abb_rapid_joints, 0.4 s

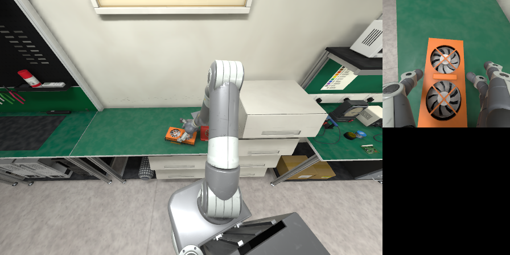R joints 26 42 5 118 71 37 -71, 595 -40 896, 40 46 -80, 80 -60 6, 104, tips 0 -68 176, 30 95 177, 0 60 178, -30 95 176. Torso joints 828. Camera 10 127 1693, 58 -25 -77, -39 -92 0
MoveAbsJ [25.7,42.3,5.0,118.4,70.6,37.2,-71.0], vmax, fine, tool0;
g_MoveTo 104.5;
Set_thumb [0.0,-68.0,175.9];
Set_index [30.3,95.3,176.6];
Set_middle [0.0,59.8,178.0];
Set_ring [-30.3,95.0,176.3];
Set_torso [828.5];

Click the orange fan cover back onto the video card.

MoveAbsJ [24.4,42.8,3.2,116.2,63.8,40.6,-64.0], vmax, fine, tool0;
g_MoveTo 111.7;
Set_thumb [0.0,-67.1,175.6];
Set_index [30.3,118.9,161.6];
Set_middle [0.0,66.8,178.0];
Set_ring [-30.3,117.4,163.1];
